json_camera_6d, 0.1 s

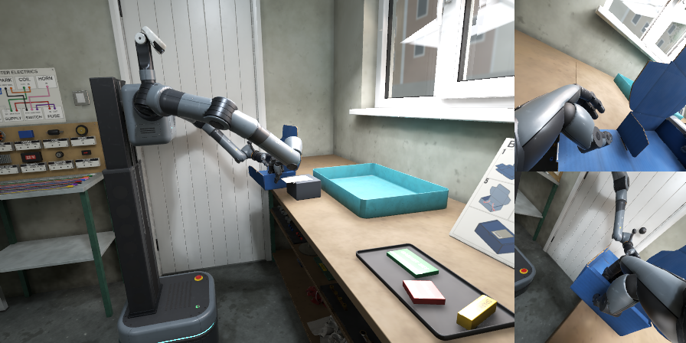R 84 39 1298, -1 91 42, -42 -39 82, 4, tips 18 40 121, 25 61 125, 6 59 123, -14 44 57. L 83 -41 1618, 23 57 -79, -97 10 -21, 37, tips 17 -21 123, 26 -76 124, 6 -74 124, -13 -40 65. Base. Camera 1192, -6 -97 -23
{"right": {"position": [0.084, 0.039, 1.298], "rotation": [-0.907, 0.169, -0.386, -0.421, -0.386, 0.820], "gripper": 0.004, "thumb": [0.018, 0.040, 0.121], "index": [0.025, 0.061, 0.125], "middle": [0.006, 0.059, 0.123], "ring": [-0.014, 0.044, 0.057]}, "left": {"position": [0.083, -0.041, 1.618], "rotation": [0.042, -0.818, -0.573, -0.972, 0.099, -0.213], "gripper": 0.037, "thumb": [0.017, -0.021, 0.123], "index": [0.026, -0.076, 0.124], "middle": [0.006, -0.074, 0.124], "ring": [-0.013, -0.040, 0.065]}, "base": [0.000, 0.000, 0.000]}

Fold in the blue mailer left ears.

{"right": {"position": [0.084, 0.052, 1.301], "rotation": [-0.909, 0.154, -0.387, -0.416, -0.385, 0.824], "gripper": 0.000, "thumb": [0.019, 0.051, 0.118], "index": [0.024, 0.053, 0.122], "middle": [0.006, 0.054, 0.121], "ring": [-0.013, 0.043, 0.057]}, "left": {"position": [0.036, -0.039, 1.626], "rotation": [0.046, -0.823, -0.566, -0.972, 0.094, -0.215], "gripper": 0.041, "thumb": [0.017, -0.018, 0.124], "index": [0.026, -0.076, 0.124], "middle": [0.006, -0.075, 0.124], "ring": [-0.013, -0.040, 0.066]}, "base": [0.000, 0.000, 0.000]}
